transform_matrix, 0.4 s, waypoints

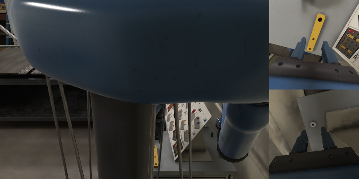R 559 -87 104, 0 0 -100, -58 81 0, 40. L 370 199 96, 0 1 -100, 68 -73 -1, 45. Base. Camera -435 -262 798, 74 53 -41, 59 -81 0
right matrix: -0.813 -0.583 -0.002 0.559 -0.583 0.813 -0.002 -0.087 0.002 0.000 -1.000 0.104; gripper: 0.040
left matrix: 0.734 0.679 0.000 0.370 0.679 -0.734 0.010 0.199 0.007 -0.007 -1.000 0.096; gripper: 0.045
base: 0.000 0.000 0.000

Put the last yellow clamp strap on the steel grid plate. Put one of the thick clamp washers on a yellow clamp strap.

right matrix: -0.813 -0.583 -0.002 0.559 -0.583 0.813 -0.001 -0.087 0.002 0.000 -1.000 0.104
left matrix: 0.806 0.592 -0.003 0.357 0.592 -0.806 0.002 0.179 -0.001 -0.004 -1.000 0.080
